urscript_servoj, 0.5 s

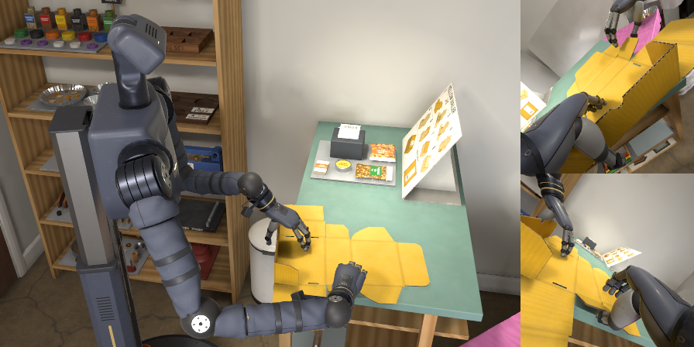R joints 15 27 -6 76 98 -66 -81, 551 -200 880, 26 52 -81, 36 73 58, 36, tips 15 21 124, 21 72 126, 4 72 125, -12 73 122, -27 74 109. L joints 7 14 -41 115 1 -73 22, 429 20 855, 5 -1 -100, -91 40 -5, 96, tips 16 8 122, 21 -106 124, 4 -106 126, -13 -106 122, -28 -103 103. Torso joints 775. Base. Camera 208 -1282 1951, 9 84 -54, 99 -12 -2
servoj([0.2704, 0.4645, -0.1116, 1.3241, 1.7113, -1.1467, -1.4204]) # right
rq_move(159) # right
set_thumb([0.015, 0.021, 0.124]) # right
set_index([0.021, 0.072, 0.126]) # right
set_middle([0.004, 0.072, 0.125]) # right
set_ring([-0.012, 0.073, 0.122]) # right
set_little([-0.027, 0.074, 0.109]) # right
servoj([0.1155, 0.2385, -0.7160, 2.0039, 0.0108, -1.2794, 0.3827]) # left
rq_move(0) # left
set_thumb([0.016, 0.008, 0.122]) # left
set_index([0.021, -0.106, 0.124]) # left
set_middle([0.004, -0.106, 0.126]) # left
set_ring([-0.013, -0.106, 0.122]) # left
set_little([-0.028, -0.103, 0.103]) # left
set_torso([0.775])
set_base([0.000, 0.000, 0.0000])

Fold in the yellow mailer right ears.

servoj([0.3965, 0.4671, -0.2810, 1.4301, 1.5034, -1.1333, -1.1495]) # right
rq_move(164) # right
set_thumb([0.016, 0.023, 0.124]) # right
set_index([0.021, 0.072, 0.125]) # right
set_middle([0.004, 0.073, 0.125]) # right
servoj([0.1292, 0.2318, -0.7144, 1.9722, 0.0391, -1.3063, 0.3733]) # left
rq_move(1) # left
set_thumb([0.016, 0.008, 0.123]) # left
set_index([0.021, -0.107, 0.124]) # left
set_middle([0.005, -0.101, 0.127]) # left
set_ring([-0.012, -0.107, 0.122]) # left
set_little([-0.028, -0.105, 0.102]) # left
set_base([0.000, 0.000, -0.0003])
